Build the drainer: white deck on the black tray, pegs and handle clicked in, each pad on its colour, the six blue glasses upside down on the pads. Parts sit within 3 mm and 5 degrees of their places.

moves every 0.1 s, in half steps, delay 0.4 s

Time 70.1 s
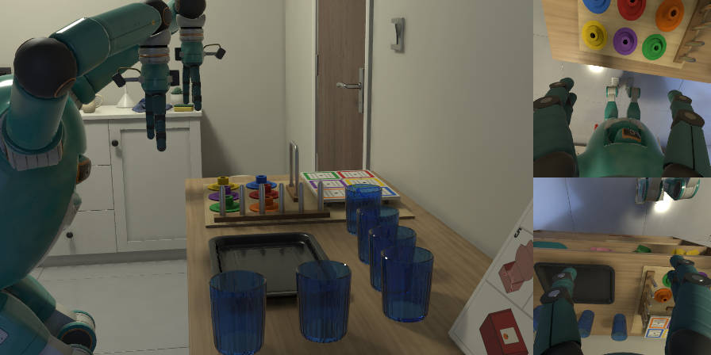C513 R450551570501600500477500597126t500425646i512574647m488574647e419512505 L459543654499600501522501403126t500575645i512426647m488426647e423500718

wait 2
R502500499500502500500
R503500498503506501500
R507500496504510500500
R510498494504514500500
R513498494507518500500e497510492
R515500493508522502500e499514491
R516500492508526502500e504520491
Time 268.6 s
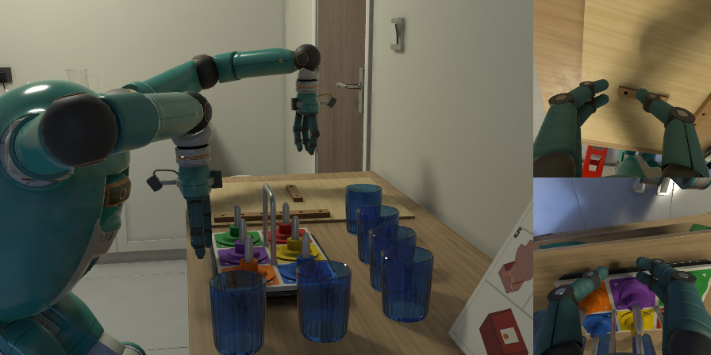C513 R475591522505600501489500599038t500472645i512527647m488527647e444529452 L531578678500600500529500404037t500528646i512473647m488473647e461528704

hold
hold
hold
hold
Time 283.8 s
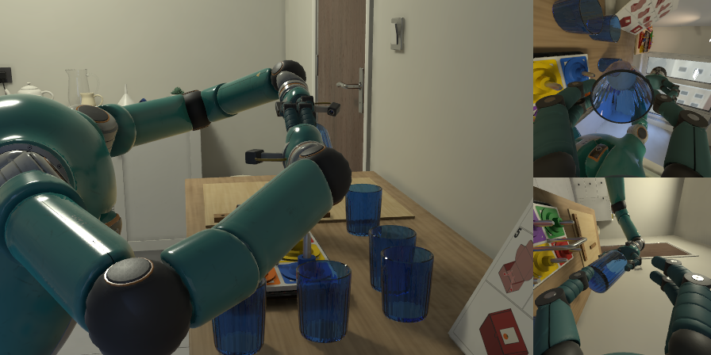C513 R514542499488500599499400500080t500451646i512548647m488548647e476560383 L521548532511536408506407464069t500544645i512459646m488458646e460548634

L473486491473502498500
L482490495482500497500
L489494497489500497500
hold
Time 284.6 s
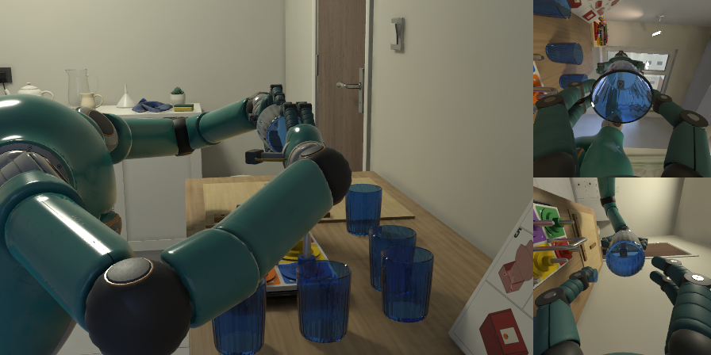C513 R514542499488500599499400500080t500451646i512548647m488548647e476560383 L510541529513500401501400500069t500544645i512459646m488458646e452562638

R499498506
R497496514500498500500e511514510
R495494529502496499500e523526521
R494494539503496501500t500504500i500496500m500496500e530526529 L500500500498500501500
R495496541t500505500e530522529
R495496536i500495500m500496500e524524527
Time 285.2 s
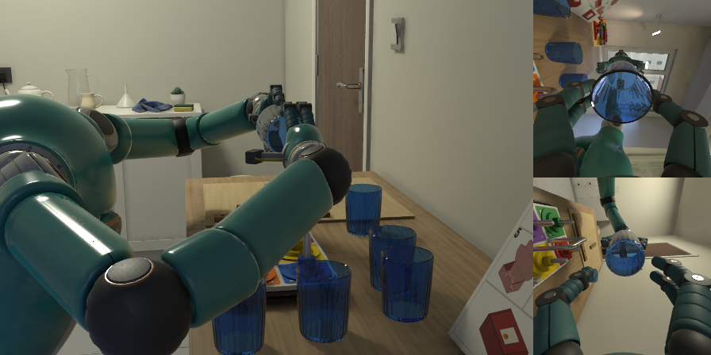C513 R514542499488500599499400500080t500451646i512548647m488548647e476560384 L510541529512501401501400500069t500544645i512459646m488458646e452562638

R496498524i500495500m500496500e516516518
Rt500502500i500495500m500495500e506510510
R501500502i500495500
Rt500504500i500495500m500495500
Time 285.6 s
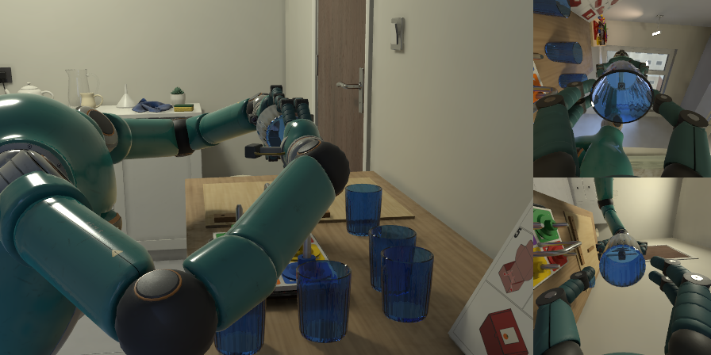C513 R513540508486499599500400499074t500454646i512545647m488545647e483566391 L510542529512500401501400500069t500544645i512459646m488458646e452563638

Rt500500499i500495500m500495500
Ri500500499m500500499
Rt500509499i500494499m500494499
Rt500520497i500487498m500487498
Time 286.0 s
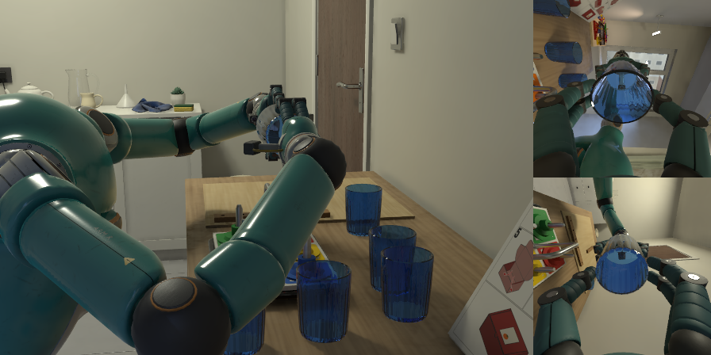C513 R512540510486499599499400499068t500456646i512540647m488541647e484567392 L510541529512500401501400500069t500544645i512459646m488458646e452562638

Rt500527495i500481497m500481497
Rt500525495i500481497
Rt500526495i500479496m500479496 Lt500480497i500516498m500517498
L500500500t500493500i500506500m500506500
L500502500t500501500i500499500m500499500
Lt500502500i500498500m500498500
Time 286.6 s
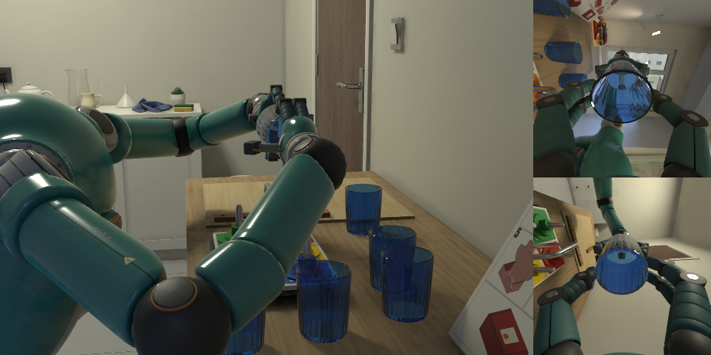C513 R512540510486499599500400499063t500458645i512538646m488538646e484567392 L510541529513500401501400500069t500544645i512458646m488457646e452562638

Lt500503500i500497500m500497500
R499500498 L497498507t500504500i500496500m500496500
Re499512503 L497498514t500507500i500492500m500493500
R497498495497500499500 L498500527503500501500t500505500i500494500
R494498494494500499500e498500497 L503502538507500500500
R485498495487500499500e500488496 L510502546514500500500m500499500
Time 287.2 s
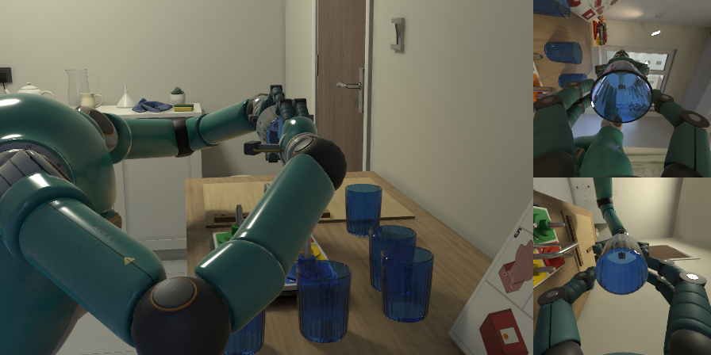C513 R513540510486499599500400499063t500458645i512538646m488538646e484567392 L510541529512500401501400500077t500548645i512454646m488454646e452563638

R477500501480498498500e503470493 L518506548521500503500
R467500507472498497500e506442494 L527508547528500503500
R462502515466500495500 L535510544535500504500
R461502517464500495500 L538510542539500506500
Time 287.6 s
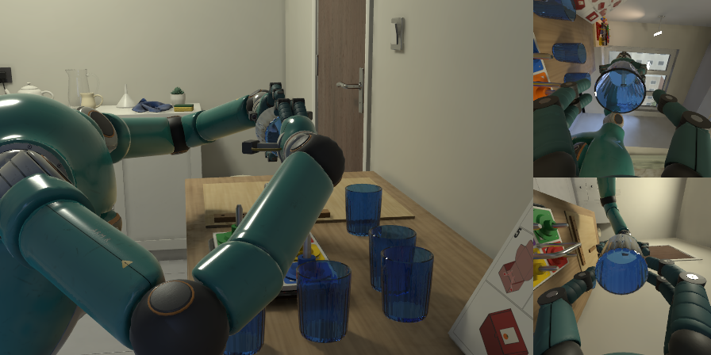C513 R511541509486504599499400504063t500458645i512538646m488538646e483567391 L511542537513505401501400495087t500553645i512449647m488449646e448560640

R463504516462500496500 L538516542539500506500
R467502516462500496500 L540516541538498504500
R468504518461500494500 L540518541538498504500
R471504518461500494500 L540518541539498506500
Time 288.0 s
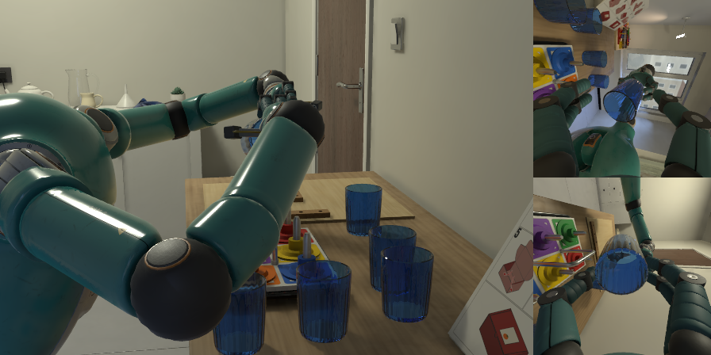C513 R503542511486528595495404528063t500458645i512538646m488538646e485553391 L518545546511530405504404471087t500553645i512449647m488449646e450550640

R474504519462500496500 L539520539539500506500
R478506521462500496500 L539520539538500504500
R481508522462498496500 L539522539538498504500
R482508521462498496500 L539524539541498505500
